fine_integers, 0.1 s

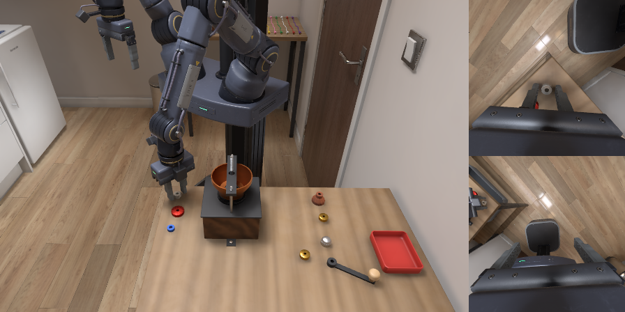R 367 -88 1129, 0 0 -100, 0 -100 0, 110. L 480 223 841, -1 0 -100, -98 20 1, 34. Base. Camera 924 778 1500, -63 -49 -61, -61 79 0
36731,-8767,112865,-31401,14,12,11000,48001,22298,84060,19880,-24292,-95,3375,0,0,0

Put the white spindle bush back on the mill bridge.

36736,-8779,112860,-31404,13,9,11000,48011,22306,84080,19923,-24345,-34,1175,1,4,-4
